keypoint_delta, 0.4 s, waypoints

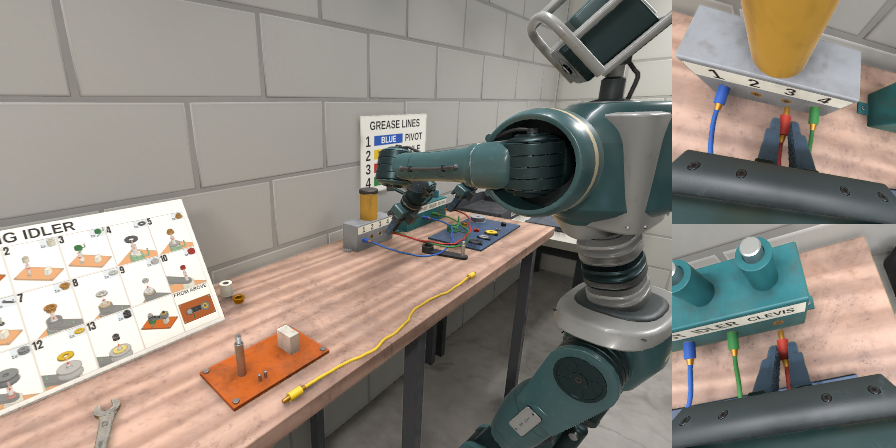R 472 395 1494, -38 85 38, 71 0 70, 13. L 178 391 1207, -41 81 42, 71 -1 70, 12. Base. Camera 451, -1 29 96, 100 3 0

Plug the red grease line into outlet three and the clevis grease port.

R500508500509500509491500491 L499512499492500492510500509 B500500500
